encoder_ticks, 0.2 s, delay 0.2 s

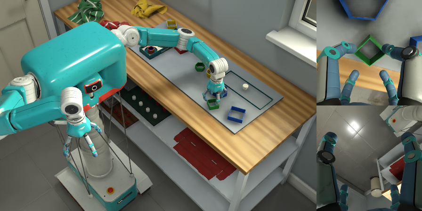R joints 108 66 -70 96 -64 105 148, 432 -241 387, 0 0 -100, 0 100 0, 126, tips 0 -73 123, 72 0 123, 0 72 123, -72 0 123. L joints 26 67 -16 94 -109 99 78, 429 497 73, 0 0 -100, 48 87 -1, 61, tips 0 37 123, 37 0 123, 0 -37 123, -37 0 123. Torso joints 416. Base. Camera 1206 -560 1459, -50 44 -75, 67 74 -2
3279,2803,1246,3143,1324,3247,3731,126,0,-73,123,72,0,123,0,72,123,-72,0,123,2339,2810,1867,3115,805,3174,2940,61,0,37,123,37,0,123,0,-37,123,-37,0,123,416,0,0,2048

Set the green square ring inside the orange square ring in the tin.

3279,2803,1246,3143,1324,3248,3731,126,0,-73,123,72,0,123,0,72,123,-72,0,123,2332,2797,1854,3102,789,3153,2933,61,0,37,123,37,0,123,0,-37,123,-37,0,123,416,0,0,2048
